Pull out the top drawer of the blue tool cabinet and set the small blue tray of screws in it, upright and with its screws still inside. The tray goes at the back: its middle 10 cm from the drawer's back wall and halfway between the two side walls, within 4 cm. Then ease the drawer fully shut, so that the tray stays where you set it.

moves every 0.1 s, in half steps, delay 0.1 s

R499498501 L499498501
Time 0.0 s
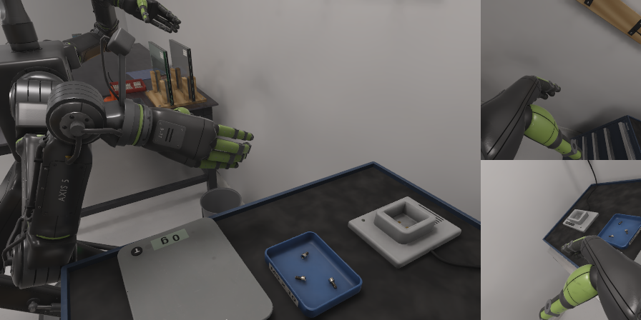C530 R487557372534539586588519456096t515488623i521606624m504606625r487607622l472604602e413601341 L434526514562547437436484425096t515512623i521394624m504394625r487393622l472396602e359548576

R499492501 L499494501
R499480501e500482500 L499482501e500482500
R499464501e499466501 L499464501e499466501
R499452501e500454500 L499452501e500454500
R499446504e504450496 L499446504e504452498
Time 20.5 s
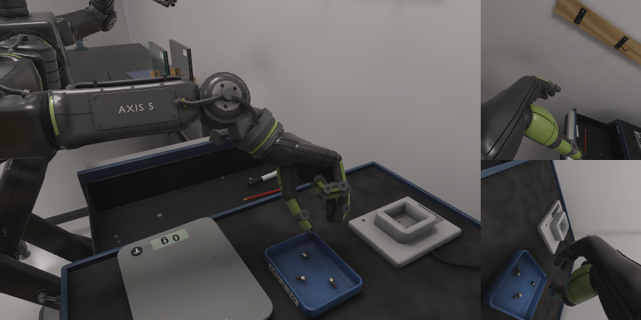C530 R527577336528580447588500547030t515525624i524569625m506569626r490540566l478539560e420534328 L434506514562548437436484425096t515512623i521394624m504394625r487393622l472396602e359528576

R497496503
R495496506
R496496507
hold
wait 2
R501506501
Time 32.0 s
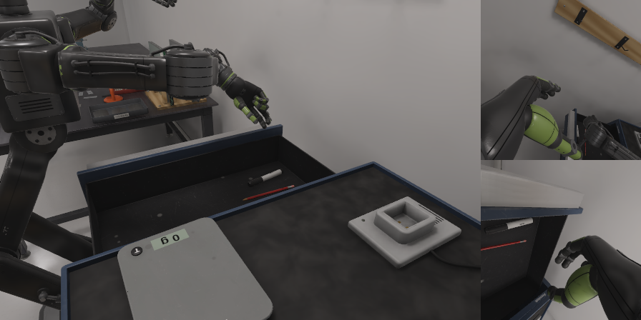C530 R508587455549544425557549566041t515519624i524575625m506575625r490540566l479539559e471539398 L434506514562547437436484425096t515512623i521394624m504394625r487393622l472396602e359528576

R444482587475488518500
R440488583477488519500
R437496575475488521500e476494594
R439504563475488521500
R450514549475486518500
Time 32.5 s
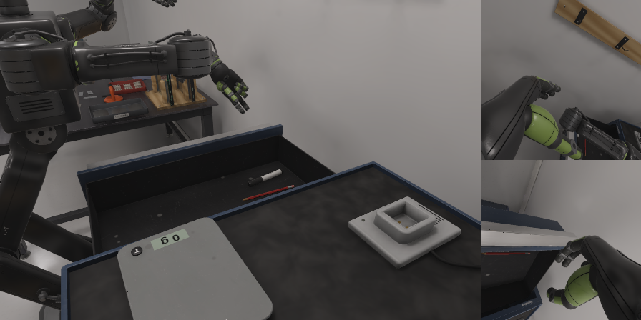C530 R493584478551534421539573556046t515517624i524577625m506577625r490540566l479539559e467537427 L434507514562547437436484425096t515512623i521394624m504394625r487393622l472396602e359528576

R463522534475484518500
R478530518475482515500
R489536506474482514500
R494542497472480512500
R497542494474480514500
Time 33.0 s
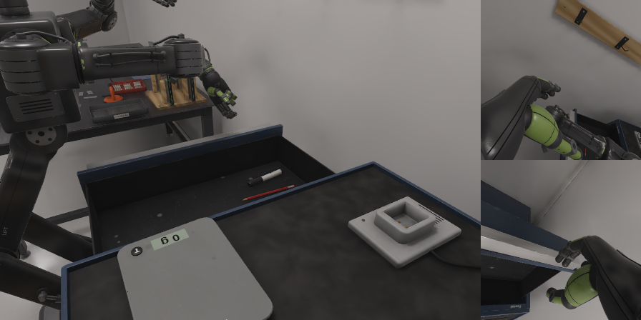C530 R486592485559522422519590540046t515517624i524577625m506577625r490540566l479539559e461541441 L434506514562547437436484425096t515512623i521394624m504394625r487393622l472396602e359528576

R497542494474480514500
R497540494475480512500
R498540493474478511500e485538513
R500540494475480512500e483546509
R497534494479484511500e485544505
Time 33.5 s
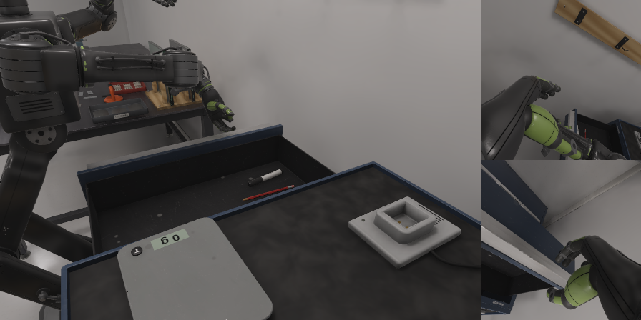C530 R486603485572511431502599517046t515517624i524577625m506577625r490540566l479539559e457549445 L434506514562547437436484425096t515512623i521394624m504394625r487393622l472396602e359528576

R497526494482486508500e486536506
R498518496487490505500e489526503
R498510496494494503500e493518502
hold
R500498497499500501500
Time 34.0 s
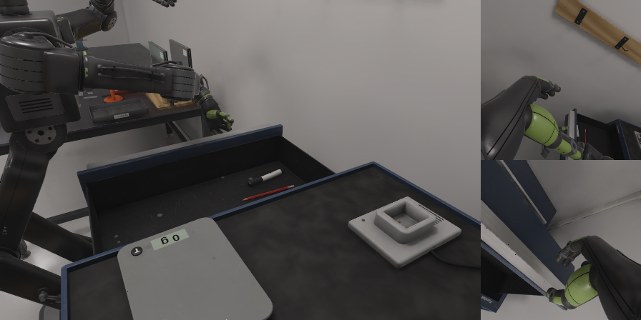C530 R486609485577507437495600505046t515517624i524577625m506577625r490540566l479539559e454557446 L434506514562547437436484425096t515512623i521394624m504394625r487393622l472396602e359528576

hold
hold
hold
hold
R500498494
hold
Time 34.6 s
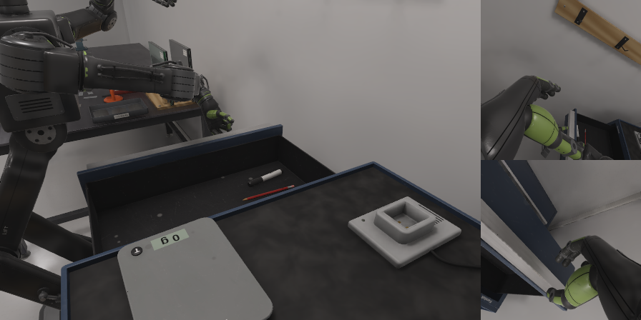C530 R486609485577507437494600504046t515517624i524577625m506577625r490540566l479539559e454557446 L434506514562547437436484425096t515512623i521394624m504394625r487393622l472396602e359528576

hold
hold
R502498491i500499500m500499500
R508498486t500501500i499500500e507508487
R517498478t500507499i500497500m500497499r500500499
R521498471t500504500i500496500m500496500r500501500
